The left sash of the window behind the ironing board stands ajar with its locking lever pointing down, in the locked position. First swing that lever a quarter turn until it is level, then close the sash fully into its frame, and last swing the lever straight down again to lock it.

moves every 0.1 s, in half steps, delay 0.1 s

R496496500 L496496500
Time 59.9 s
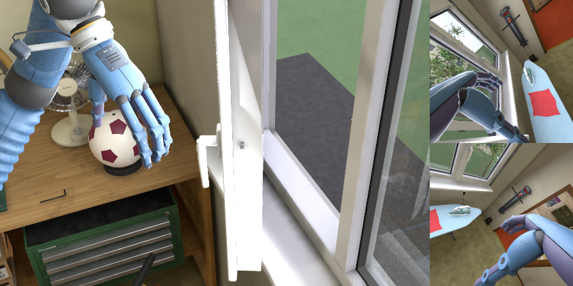C538 R386635334500600500570500429116t515473639i523611642m506611642r489611637e264636309 L458633426500600500430500571116t515527639i523389642m506389642r489389637e390661517

L496506509502502496500t500497501i500504500m500504500r500504500
L499524521504504491500t500494502i500507500m500507500r500507500
R495498502 L501546540506508483500t500491502i500510500m500510500r500510500
L502566556508512475500t500490501i500511500m500511500r500511500
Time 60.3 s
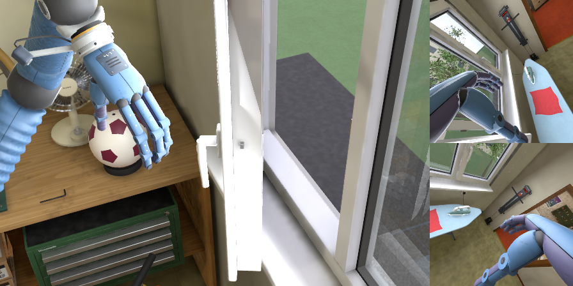C538 R386635334500600500570500429116t515473639i523611642m506611642r489611637e265636309 L459637429504600502431501573113t515522640i523394642m506394642r490394637e390663520

L504578566510516469500t500491503i500511500m500511500r500511500
L505580564513516468500t500491501i500511500m500511500r500511500
L505576560513516468500t500488500i500511500m500511500r500511500
L503572555513516468500t500487500i500511500m500511500r500511500
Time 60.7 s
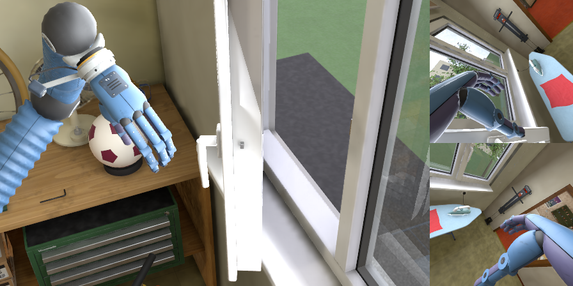C538 R386635335500600500570500429116t515473639i523611642m506611642r489611637e265636309 L462654443527596508441510580087t515510643i523409642m506408642r490408637e394683536

L502568552513518468500t500496499i500511500m500511500r500511500
L503566550515516469500t500497500i500511500m500511500r500511500
L503562548514516471500t500497498i500511500m500511500r500511500
L505556545512516470500t500493499i500505500m500505500r500505500
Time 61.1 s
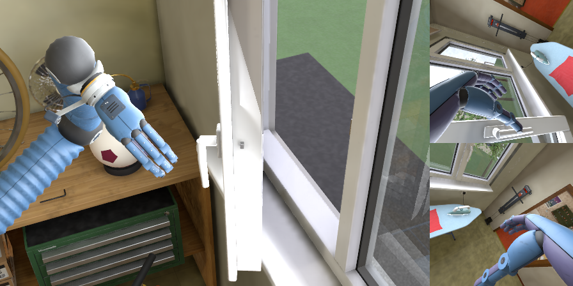C538 R386635334500600500570500429116t515473639i523611642m506611642r489611637e264637309 L465669454550586512454514588067t515504643i523423642m506422642r490422637e402711546

L505552540512516470500t500494501i500505500m500505500r500505500
L505548536513516468500t500492501e586666437
L504544533515514469500t500490501e572656428
L504542533515514469500t500497501i500503500m500501500e557644428
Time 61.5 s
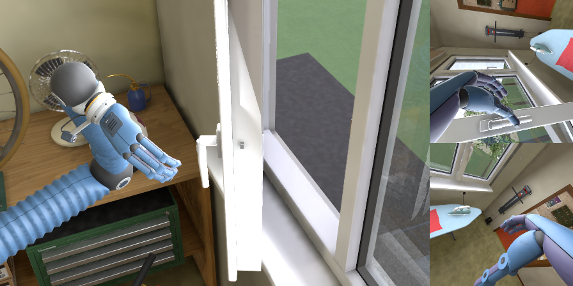C538 R386635335500600500570500429116t515473639i523611642m506611642r489611637e265637309 L468679463570571511470516594052t515495644i523429642m506429642r490428637e417744539

L504538533515514469500t500486502i499508498m500504499e543632430
L506534529513516468500t500498500i500499500m501500500e530622432
L505530527512516470500t500495500i500501499m500501499
L507528523514514471500t500503499i501495501m500498501
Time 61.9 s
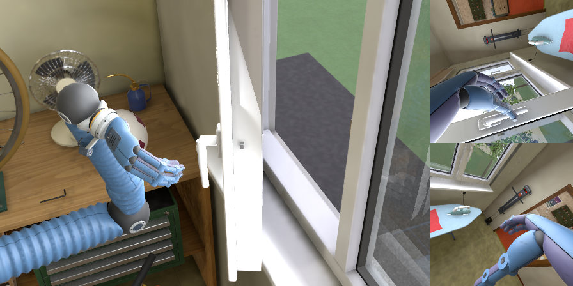C538 R386635334500600500570500429116t515473639i523611642m506611642r489611637e264637309 L470687469586551507484513598040t515486645i523432641m506431642r490429637e427771524

L507524517515514469500
L507516512513516468500
L506512510511514472500
L504508506509512476500
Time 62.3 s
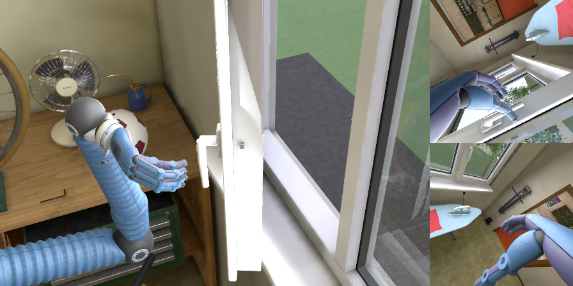C538 R386635334500600500570500429116t515473639i523611642m506611642r489611637e264637309 L473691472595530500498506600044t515488644i523429642m506429642r490429637e429789514

L502502505507508481500
L501498503506506487500
L498496499503504493500
hold
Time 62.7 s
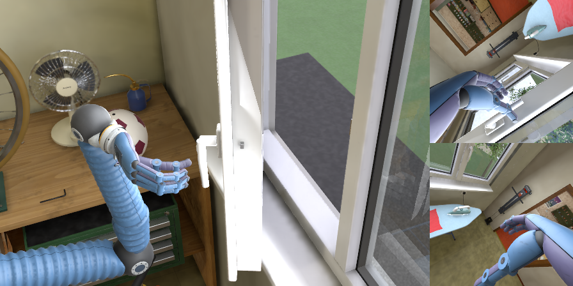C538 R386635334500600500570500429116t515473639i523611642m506611642r489611637e264637309 L475692472598518496504500600044t515488644i523429642m506429643r490429637e428797509

L496496500
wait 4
L494494499
L493492501
hold
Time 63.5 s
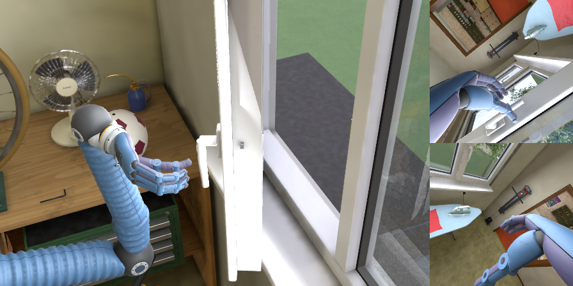C538 R386635334500600500570500429116t515473639i523611642m506611642r489611637e264637309 L474692472598518495505500600044t515488644i523429642m506429643r490429637e428797509

L494494499
hold
hold
L510496498501500498500m500501500r500502500
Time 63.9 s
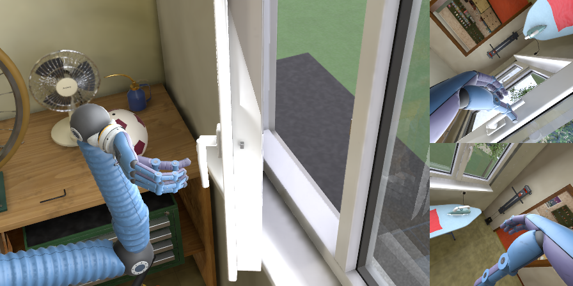C538 R386635334500600500570500429116t515473639i523611642m506611642r489611637e264637309 L474691472598518495505500600044t515488644i523429642m506429643r490429637e428797509

L522496495t500493501i499503499m500503499r500505500
L529498494t500499500i500501500m500502500r500501500
L532498493t500496500i500504500m500505500r500503500
L527496495t500497500i500503501m500505500r500504500
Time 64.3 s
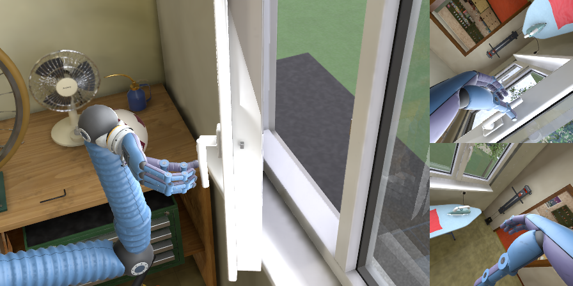C538 R386635334500600500570500429116t515473639i523611642m506611642r489611637e264637309 L480691471598517495505500600039t515485645i523431642m506431642r490431637e428797509

L520496496i500504500m500505500r500505500
R494496499 L511494496t500495500i500505500m500505500r500505500
L504496497t500496500i500505500m500505500r500505500
L500496500t500496500i500505500m500505500r500505500
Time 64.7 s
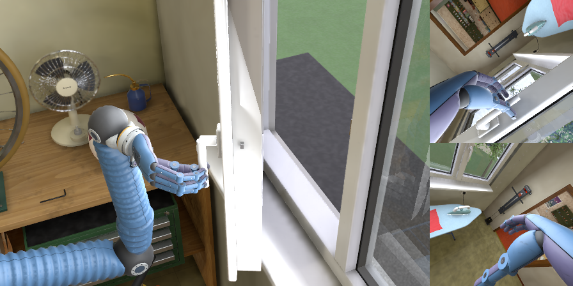C538 R386635334500600500570500429116t515473639i523611642m506611642r489611637e264637309 L484691470598517495505500600028t515480645i523436642m506438642r490437637e428797509

Lt500496500i500505500m500505500r500505500
Lt500496500i500505500m500505500r500505500
Lt500496500i500505500m500505500r500505500
L496494503503500499500t500496500i500505500m500500499r500502500
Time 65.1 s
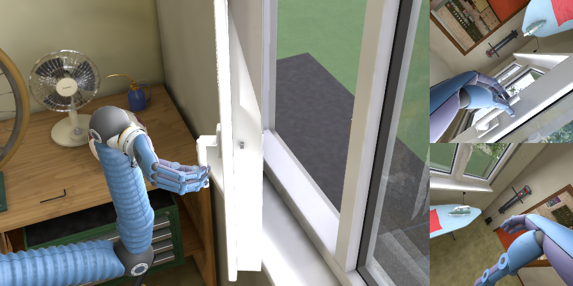C538 R386635334500600500570500429116t515473639i523611642m506611642r489611637e264637309 L485692470598517495505500600018t515476645i523442642m506443643r490443638e428797509

L497494505510500498500t500492500i499504498m500503498r500502499
L498494513516498499500t501477499i498511495m500507496r500504498
L498494519521498497500t502464495i497519491m500512495r500506498
L497492525529498496500t502464494i496523489m499514494r500506497
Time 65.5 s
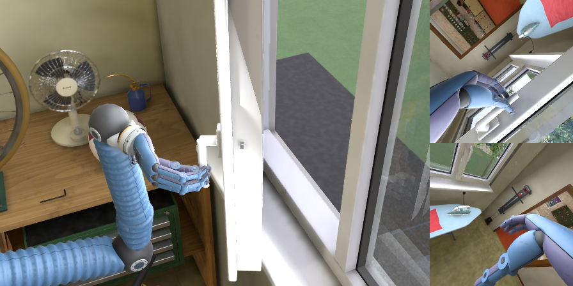C538 R386635334500600500570500429116t515473639i523611642m506611642r489611637e264637309 L485691471599517497504491600014t516470645i523441643m506442643r489443638e428795511

L498492532533496496500t501468494i496525488m499515493r500507497
L499490535535494497500
R494496504 L499486535538494496500
L498484532538494496500
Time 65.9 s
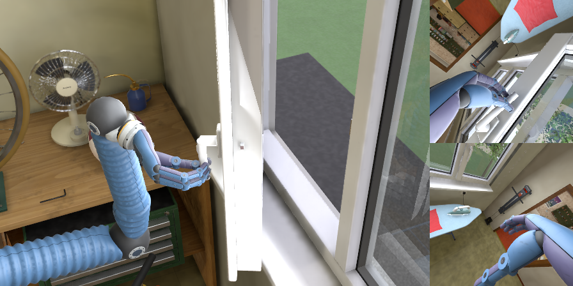C538 R386635334500600500570500429116t515473639i523611642m506611642r489611637e265636309 L486691476599514503502468595012t515468645i523440643m506442643r489443638e426790518

L497482530536494495500
L498480528537494493500
R496498500 L498478528537494493500
L498478528537494493500
